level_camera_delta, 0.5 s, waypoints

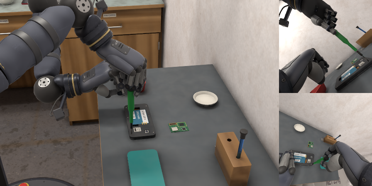R -23 467 707, 2 100 -1, 97 -3 -24, 2, tips 17 34 124, 17 58 126, 6 45 63, -10 43 56, -22 42 51. L -24 534 822, 85 49 19, -51 86 6, 0, tips 21 -44 80, 18 -48 125, 6 -43 74, -10 -40 67, -22 -39 60. Base. Camera 1489, 0 56 83, 100 1 0

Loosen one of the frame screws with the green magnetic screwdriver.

R499499501500500500498t503528488i504472486m500499501r500499500l500500500 L500500500t500500499i500500500m500500500r500500500l500500500 B500500500
